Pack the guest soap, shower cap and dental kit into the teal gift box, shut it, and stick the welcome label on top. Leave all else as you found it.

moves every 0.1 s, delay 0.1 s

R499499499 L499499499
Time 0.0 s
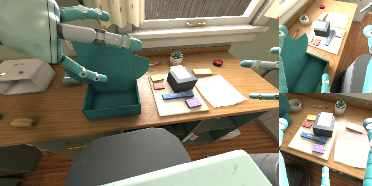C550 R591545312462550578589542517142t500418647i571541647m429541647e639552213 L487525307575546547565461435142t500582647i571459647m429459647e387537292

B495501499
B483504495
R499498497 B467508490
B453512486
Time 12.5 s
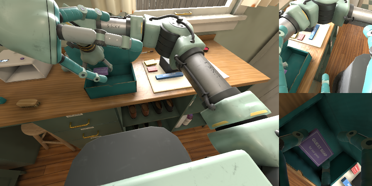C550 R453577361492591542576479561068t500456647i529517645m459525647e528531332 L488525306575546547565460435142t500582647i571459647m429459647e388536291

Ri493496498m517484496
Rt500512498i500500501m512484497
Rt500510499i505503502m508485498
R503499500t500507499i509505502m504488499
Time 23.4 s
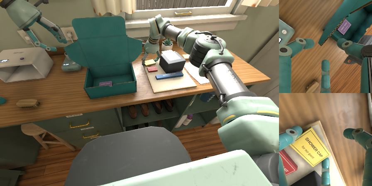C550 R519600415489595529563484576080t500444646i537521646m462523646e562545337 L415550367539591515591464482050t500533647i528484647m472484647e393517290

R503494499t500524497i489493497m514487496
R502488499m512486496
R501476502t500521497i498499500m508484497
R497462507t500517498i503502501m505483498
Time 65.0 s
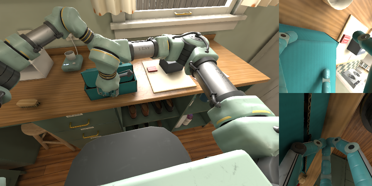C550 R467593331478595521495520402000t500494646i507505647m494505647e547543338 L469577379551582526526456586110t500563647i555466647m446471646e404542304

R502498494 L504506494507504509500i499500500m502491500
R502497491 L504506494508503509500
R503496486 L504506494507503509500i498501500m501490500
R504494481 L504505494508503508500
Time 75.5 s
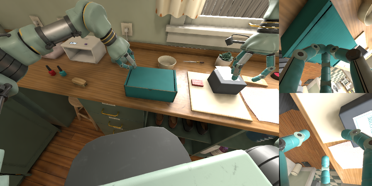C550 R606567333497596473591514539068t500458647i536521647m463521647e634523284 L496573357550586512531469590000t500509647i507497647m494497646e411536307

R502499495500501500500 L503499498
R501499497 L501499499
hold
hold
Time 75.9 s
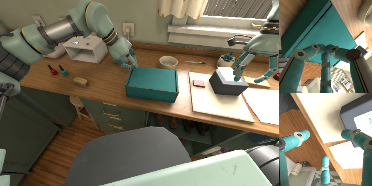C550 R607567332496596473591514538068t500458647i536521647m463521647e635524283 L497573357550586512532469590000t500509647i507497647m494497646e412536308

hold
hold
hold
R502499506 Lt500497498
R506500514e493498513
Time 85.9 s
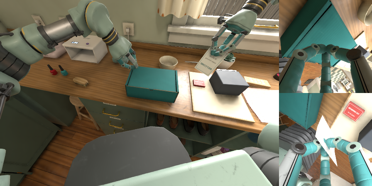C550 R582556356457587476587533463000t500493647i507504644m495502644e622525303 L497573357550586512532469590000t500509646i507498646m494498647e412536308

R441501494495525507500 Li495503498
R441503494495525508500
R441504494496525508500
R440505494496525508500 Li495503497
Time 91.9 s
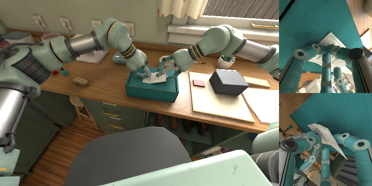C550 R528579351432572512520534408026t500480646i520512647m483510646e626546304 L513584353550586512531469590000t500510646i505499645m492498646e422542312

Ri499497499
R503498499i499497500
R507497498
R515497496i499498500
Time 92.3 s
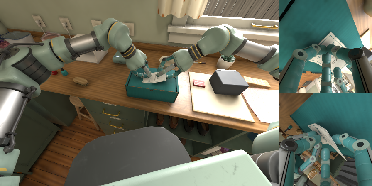C550 R529579351432572512520534408024t500480646i518510646m483510646e626546304 L513584353550586512531469590000t500510646i505499645m492498646e422542312

R522496495 L499501499m503502498
R525496494 Li499499500
R522496495i500501500
R514497496 Li499499500
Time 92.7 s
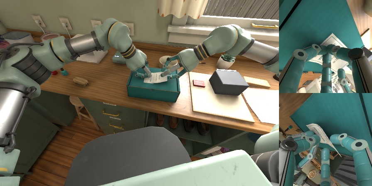C550 R534578350431572512520534408023t500480646i517509647m483510646e629546300 L513584353550586512531469590000t500511646i505499645m492499646e422542312

R507498497
Ri500501500 Lt500498499
Lm503501499
hold
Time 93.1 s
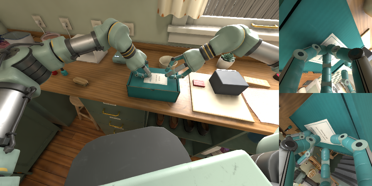C550 R538578349431572512520534408024t500480646i517510647m483510646e631547297 L513584353550586512531469590000t500511646i505499645m492499646e422543312

Li500499500
R501498499500500499500
R507497498500500495500
R514495498499499491500
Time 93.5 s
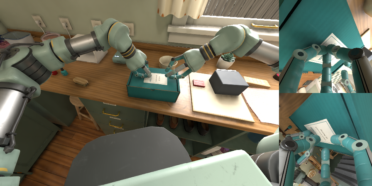C550 R538578349432572512520534408024t500480646i517510647m483510646e631547297 L513584353550586512531469590000t500511646i505499644m492499646e422543312

R522496497498499487500
R524498497498498486500
R519505497498499489500
R511511498499499493500
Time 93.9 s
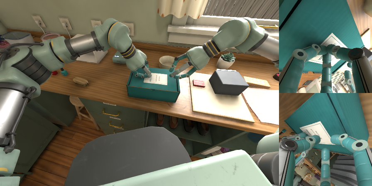C550 R544577348440579510525530408024t500480646i517510647m483510646e631544297 L513584353550586512531469590000t500511646i505499644m492499646e422543312

R503514498
R500512499 L501501498
R499507499 L510501497
L521501495500499500500
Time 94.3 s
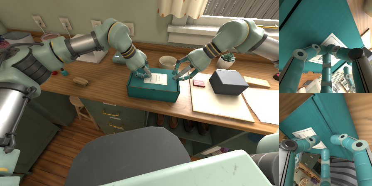C550 R547581348445583509527528408023t500480646i516509646m483510646e631545297 L513584353550586512531469590000t500511646i505499644m492499646e422543312

R499502499 L534501493
Ri504502502 L541501492
Ri505503502 L545500491500499500500
Ri506503503 L544500490m503502498
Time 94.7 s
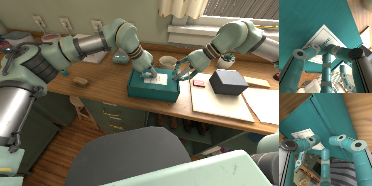C550 R548582348445583509528528408021t500480646i514508645m483510646e632545297 L521584352550586513530469590000t500511646i505499644m492499646e429542314

Ri507504503 L539500485
Ri508504504 L529500481i499499500
Ri509505504 L510500479
Ri510505504 L491500481
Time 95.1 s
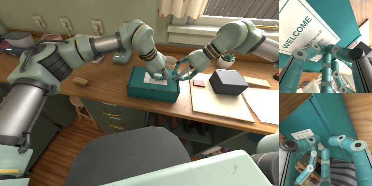C550 R548582348445583509528528408021t500480646i513508645m483510646e631545297 L533584348550586513530469590000t500511646i506499644m492499646e438541315

Ri511505504 L472500489
Ri511506505 L461500497
Ri512506505 L455500503
Ri512506505 L455500506
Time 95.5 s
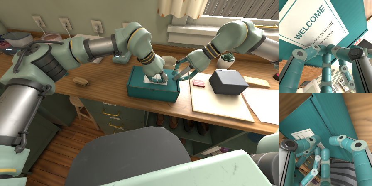C550 R547582348445583509528528408021t500480646i514508645m483510646e631545297 L528584345550586514529469590000t500511645i505498644m492499646e432541315

Ri512506505 L459500509t500502501i504496503m499499501
Ri513507505 L465500514
L479500524i504497502
Ri514507504 L493500533t500499500i504498502
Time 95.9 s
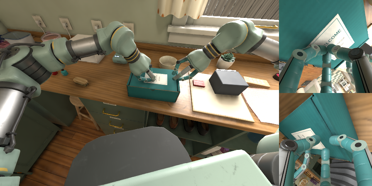C550 R548582348445583509528528408022t500480646i515509646m483510646e631545297 L516584347550585513529469590002t500512646i505497645m491498647e421542312

L509500533
Ri514508504 L521500525t500502500i508496502m498498499
Ri514508505 L531500513t500492495i496503495m511505491
Ri515508505 L539501502t500482489i484509486m522512481
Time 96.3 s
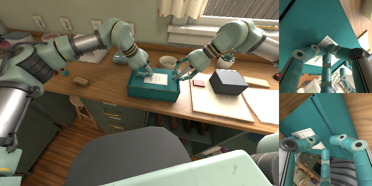C550 R548582348445583509528528408022t500480646i515509646m483510646e632545297 L516584357550586513529469591003t500512646i504496644m490497647e426542313

L544500496t500477485i477513479m528515475
Ri516508505 L545499493t500486491i485509488m519510485
Ri517508505 L541498492t500493496i493505495m512506492
L536499493t500499499i501500500m504502498
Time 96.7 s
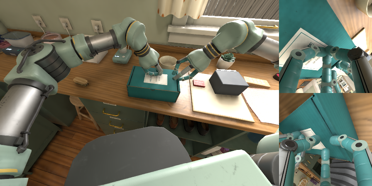C550 R548581348445583509528528408022t500480646i515509646m483510646e631545297 L528584357550586513530469590000t500507644i503497641m493499643e437541315

L524499495t500503501i506497503m498499501
Ri518508505 Lt500503501
Ri518509506 Li504498503
Lt500495498i496502499m507503497
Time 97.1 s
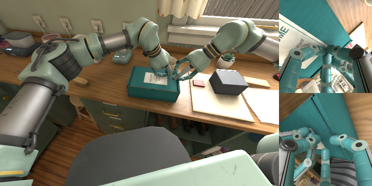C550 R547581348445583509528528408023t500480646i516509646m483510646e631545297 L537584356550586513530469590002t500511645i506496642m491498644e445541316

Ri518509506 Lt500485492i484509490m519510487
Ri518509505 Lt500478486i476514479m527515477
R500502499t500495500i524512504m495503500 L500498499t500481487i478512480m525513478
R500497498t500486500i533517502m488507500 L499493499t500497496i495503494m509503492
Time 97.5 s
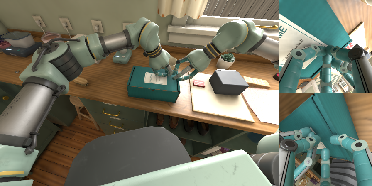C550 R547581348445583509528528408023t500480646i516509646m483510646e631545297 L538584356550586513529469590000t500508644i504498642m493500643e446541316

R502489498t500479500i543523499m482511500 L496485498t500524503i524487505m479486504
R507478495t500475500i552528494m478513500 L491473497t500537504i543476506m465478505
R512469492t500483500i549527492m484509500 L484463495t500539503i544475505m461476505
R518459486i512508497 L473457493i527484501m475484501
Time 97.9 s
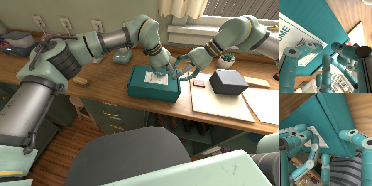C550 R548579348445583508528528408073t500459647i547525647m466520647e631544296 L537581355550586513529469590036t500529647i522488646m478490646e445539316

R523455480i484493503 L461456490t500509499i511493499m489493499
R528455476i477488505 L452457488i500499500m497497499
R531457474i483491503 L448458487i498501500m500499499
R532460474 L449460487i497502500m501500500
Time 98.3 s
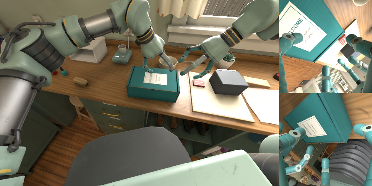C550 R555566343445583509527528408090t500450646i552530646m457525647e634541291 L527568353550586513529469590089t500551646i548473647m454475647e435531313

R530463475 L452463488m501500500
R524470480 L461470490
R517478485 L471478492t500499500m501500500
R509487491 L483487495i499500500
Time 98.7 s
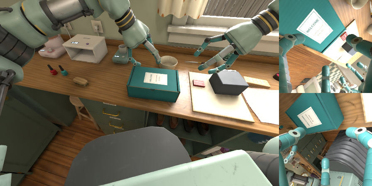C550 R565554336445583509527528408084t500450647i544525647m457525647e638540284 L511556350550586514529469590087t500551646i545474647m455475647e422524309

Li498500500m501500500
hold
hold
hold
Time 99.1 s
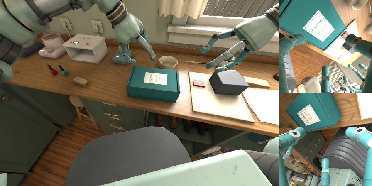C550 R567551334445583509527528408084t500450647i544525647m457525647e638540283 L507553349550586513529469590085t500550646i544474647m456474647e419522307

hold
hold
hold
L498498499
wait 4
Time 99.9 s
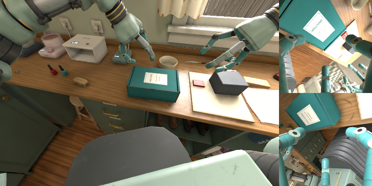C550 R567551334445583508528528408084t500450647i544525647m457525647e638540283 L507553349550586513529469590085t500550646i543474647m456474647e419522307

hold
hold
hold
hold
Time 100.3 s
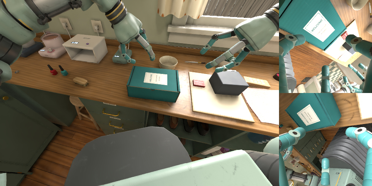C550 R567551334445583508528528408084t500450647i544525647m457525647e638540283 L507553349550586513529469590085t500550646i543474647m456474647e419522307

hold
hold
hold
hold
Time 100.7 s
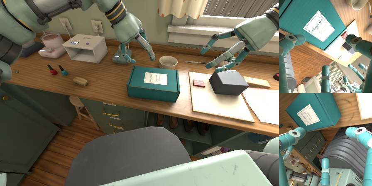C550 R567551334445583508528528408084t500450647i544525647m457525647e638540283 L507553349550586513529469590085t500550646i543474647m456474647e419522307

done
